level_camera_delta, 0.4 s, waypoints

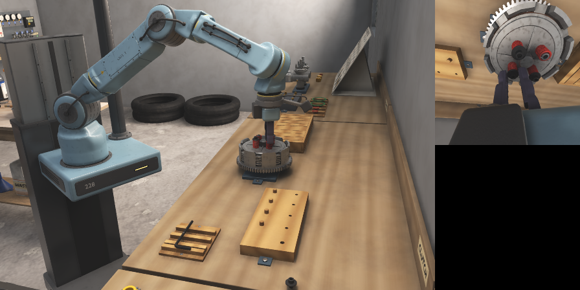R 118 356 980, 0 100 0, -6 0 100, 18. Base. Camera 460, -2 35 94, 100 5 0

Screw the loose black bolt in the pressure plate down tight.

R495500501500563500482 B500500500
